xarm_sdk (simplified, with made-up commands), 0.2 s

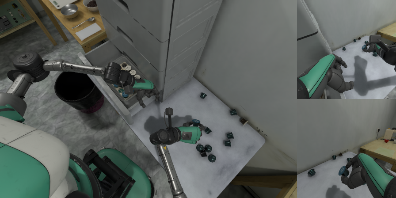R 529 -230 115, 67 1 -74, 27 -93 23, 12, tips 15 29 124, 16 66 125, 7 44 63, -10 43 56, -22 42 51. L 473 -15 184, -20 -38 -90, -91 42 3, 32, tips 15 -15 125, 15 -79 125, 6 -44 74, -10 -40 66, -22 -39 60. Base. Camera 235 -205 850, 33 28 -90, 60 -80 -3
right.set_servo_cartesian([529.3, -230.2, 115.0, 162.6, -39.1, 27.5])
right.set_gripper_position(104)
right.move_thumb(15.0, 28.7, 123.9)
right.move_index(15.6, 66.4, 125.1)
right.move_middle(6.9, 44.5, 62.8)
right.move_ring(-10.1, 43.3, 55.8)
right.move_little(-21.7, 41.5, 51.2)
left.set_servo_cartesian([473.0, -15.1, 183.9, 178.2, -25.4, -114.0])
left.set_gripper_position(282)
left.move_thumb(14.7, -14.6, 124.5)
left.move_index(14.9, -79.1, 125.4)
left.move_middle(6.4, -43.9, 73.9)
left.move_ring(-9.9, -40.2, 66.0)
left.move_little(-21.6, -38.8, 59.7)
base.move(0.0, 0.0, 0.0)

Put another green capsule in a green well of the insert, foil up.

right.set_servo_cartesian([513.2, -203.6, 119.0, 154.2, -43.0, 38.6])
right.set_gripper_position(0)
right.move_thumb(15.4, 38.9, 122.0)
right.move_index(16.9, 56.2, 122.7)
right.move_middle(6.9, 44.5, 62.7)
right.move_ring(-10.2, 43.6, 55.5)
right.move_little(-21.0, 40.6, 52.0)
left.set_servo_cartesian([472.5, -65.3, 175.0, 172.9, -28.1, -104.1])
left.set_gripper_position(285)
left.move_thumb(14.8, -14.6, 124.5)
left.move_index(14.9, -79.3, 125.4)
left.move_middle(6.4, -44.0, 73.4)
left.move_ring(-9.9, -40.5, 66.4)
left.move_little(-21.4, -38.8, 59.7)
base.move(0.2, 0.2, 0.0)
